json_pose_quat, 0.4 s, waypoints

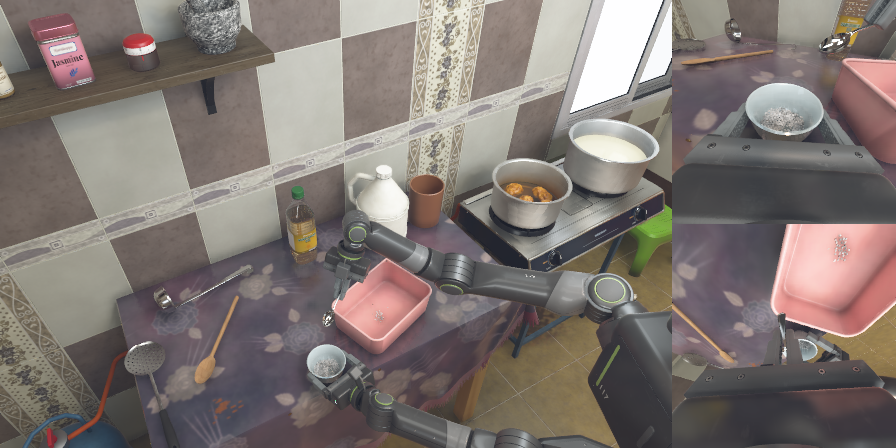R 720 -383 148, 24 19 -95, -89 45 -13, 6. L 763 -237 39, 55 -79 -27, -82 -57 0, 95. Camera 755 477 1165, -3 -75 -67, -100 7 -3
{"right": {"position": [0.720, -0.383, 0.148], "rotation": [0.154, -0.526, 0.836, 0.018], "gripper": 0.006}, "left": {"position": [0.763, -0.237, 0.039], "rotation": [0.279, 0.708, -0.368, 0.535], "gripper": 0.095}}

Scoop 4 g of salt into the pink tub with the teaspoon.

{"right": {"position": [0.744, -0.328, 0.157], "rotation": [0.045, -0.544, 0.836, -0.044], "gripper": 0.005}, "left": {"gripper": 0.087}}
